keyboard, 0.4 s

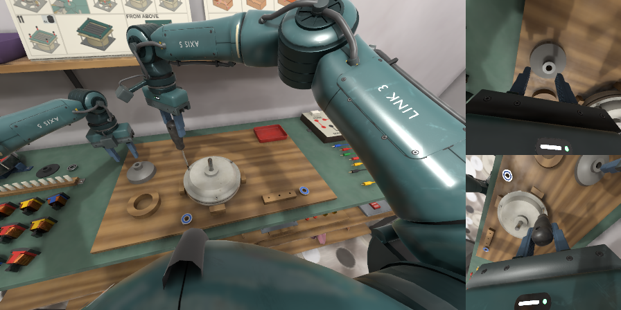R -167 267 377, 0 100 -1, -85 0 52, 33. L -387 398 400, 0 100 1, 95 0 30, 50. Base. Camera 518, 0 70 71, 100 0 0

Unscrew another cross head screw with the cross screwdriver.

R> f10 e23 x10
